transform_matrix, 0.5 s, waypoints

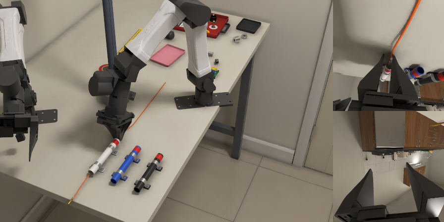R 355 -298 910, 95 2 -31, -8 98 -18, 75. L 209 -9 814, 35 -25 -90, 57 82 0, 19. Camera 1327 -48 1836, -76 13 -64, 17 99 1
right matrix: -0.301 -0.079 0.950 0.355 -0.193 0.981 0.021 -0.298 -0.934 -0.177 -0.311 0.910; gripper: 0.075
left matrix: -0.743 0.573 0.346 0.209 0.517 0.819 -0.247 -0.009 -0.426 -0.005 -0.905 0.814; gripper: 0.019

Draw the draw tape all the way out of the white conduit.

left matrix: -0.743 0.573 0.346 0.210 0.520 0.820 -0.241 -0.008 -0.421 0.001 -0.907 0.814; gripper: 0.000
